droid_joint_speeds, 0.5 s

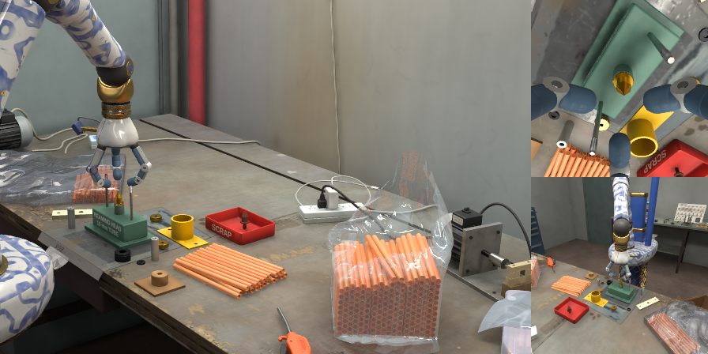R joints -15 30 13 102 -8 49 28, 481 198 120, 0 0 -100, 100 6 0, 40, tips 0 -28 133, 25 14 132, -24 14 132. Torso joints 480. Base. Camera -387 -1312 718, 61 72 -32, 77 -64 2

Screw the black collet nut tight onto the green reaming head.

[0.50, -0.22, 0.26, 0.50, -0.11, -0.23, -1.47, 0.71, 0.000, 0.000, 0.000, 0.000, 0.000, 0.000, 0.000, 0.000, 0.000, 0.000, 0.000, 0.000, 0.000]
